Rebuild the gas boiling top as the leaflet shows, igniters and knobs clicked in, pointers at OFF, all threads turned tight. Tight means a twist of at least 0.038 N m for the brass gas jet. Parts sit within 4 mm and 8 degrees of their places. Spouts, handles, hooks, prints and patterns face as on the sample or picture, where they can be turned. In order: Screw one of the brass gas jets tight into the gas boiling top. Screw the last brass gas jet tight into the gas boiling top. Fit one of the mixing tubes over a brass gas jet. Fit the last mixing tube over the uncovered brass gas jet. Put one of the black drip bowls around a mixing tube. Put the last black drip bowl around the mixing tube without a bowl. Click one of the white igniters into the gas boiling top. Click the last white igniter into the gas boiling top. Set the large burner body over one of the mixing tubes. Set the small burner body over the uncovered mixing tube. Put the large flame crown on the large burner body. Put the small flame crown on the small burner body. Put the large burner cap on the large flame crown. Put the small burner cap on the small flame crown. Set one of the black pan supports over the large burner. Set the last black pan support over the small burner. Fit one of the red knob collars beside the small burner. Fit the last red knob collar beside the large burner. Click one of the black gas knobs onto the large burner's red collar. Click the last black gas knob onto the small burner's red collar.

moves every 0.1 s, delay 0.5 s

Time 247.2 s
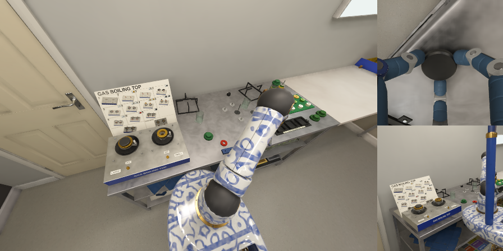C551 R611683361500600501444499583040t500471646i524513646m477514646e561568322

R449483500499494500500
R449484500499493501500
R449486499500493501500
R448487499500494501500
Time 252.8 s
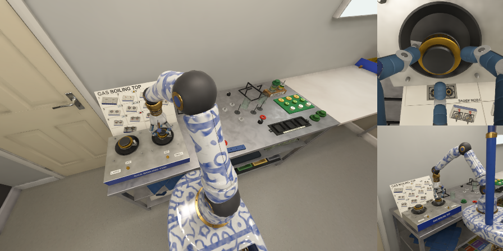C551 R453650359499600501404499529056t500464646i531518646m469518646e497546304

Rt500490500i505503500m495503500
Rt500490500i505503500m495503500
Rt500490499i504502499
Rt500490499
Rt500490499
Rt500490498
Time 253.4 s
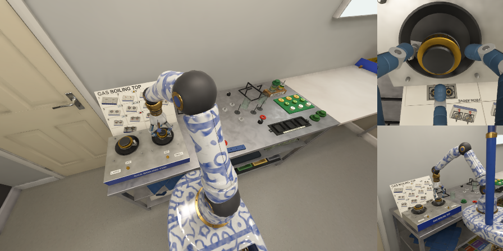C551 R453650359499600501404499529072t500454647i537522647m463521647e497546304

Rt500490498
Rt500490497
Rt500491497
R501499500t500493498
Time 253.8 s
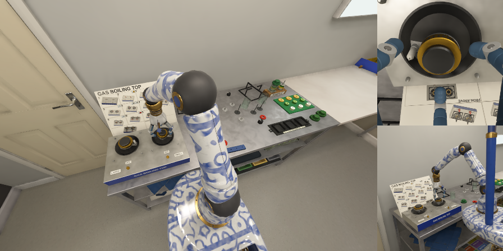C551 R453650359499600501404499529087t500441646i542524647m459524647e497546304

R504493501501502500500
R510486504502505500500t500497500
R524484509503509501500t500498500
R537486515504512501500t500497500
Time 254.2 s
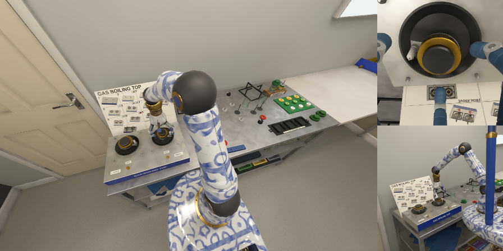C551 R453650359499600501404499529096t500428644i542524646m459524647e497546304

R544490521504514501500t500497500
R546494526505515502500t500497499
R544498531505514502500t500497499
R540499535505514502500t500497499
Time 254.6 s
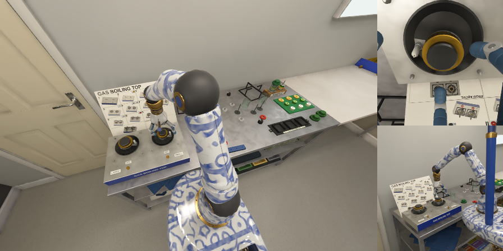C551 R455647360499600503405498532101t500421642i542524646m459524647e499544302

R536501540505514502500t500498500
R531502543505514503500t500498500
R525503547505514503500t500498500
R520504549505514503500t500497499
